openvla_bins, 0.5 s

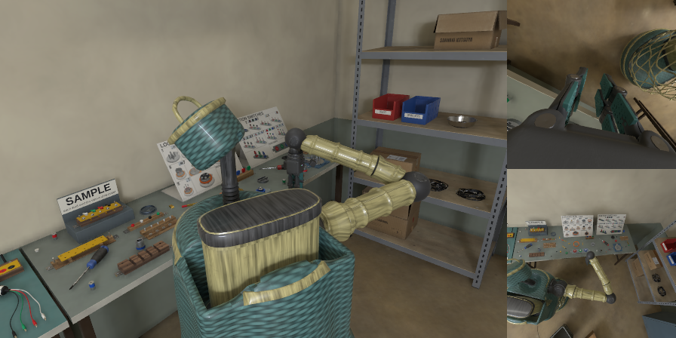R 183 88 1432, 6 92 39, -45 37 -81, 26. Base. Camera 735, -6 -92 -39

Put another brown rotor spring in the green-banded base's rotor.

84 121 104 128 128 128 58 128 128 128
